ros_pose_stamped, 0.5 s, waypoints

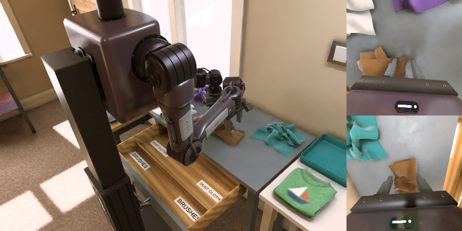R 458 -110 890, 9 0 -100, -100 0 -9, 65. L 528 73 819, 0 0 -100, 94 -35 0, 40. Base. Camera -242 -682 1613, 45 67 -59, 78 -61 -10
right_pose: {position: {x: 0.4579, y: -0.1105, z: 0.8901}, orientation: {x: -0.706, y: 0.707, z: -0.031, w: 0.032}}
right_gripper: {position: 0.0647}
left_pose: {position: {x: 0.5275, y: 0.0729, z: 0.8189}, orientation: {x: 0.820, y: 0.572, z: -0.001, w: 0.001}}
left_gripper: {position: 0.0397}
base: {forward: 0.0000, left: 0.0000, turn_left: 0.000}

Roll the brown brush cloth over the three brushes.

right_pose: {position: {x: 0.4581, y: -0.1104, z: 0.8900}, orientation: {x: -0.706, y: 0.707, z: -0.031, w: 0.032}}
left_pose: {position: {x: 0.5279, y: 0.0735, z: 0.8160}, orientation: {x: 0.819, y: 0.573, z: 0.000, w: 0.002}}
left_gripper: {position: 0.0337}
base: {forward: -0.0001, left: 0.0000, turn_left: 0.000}
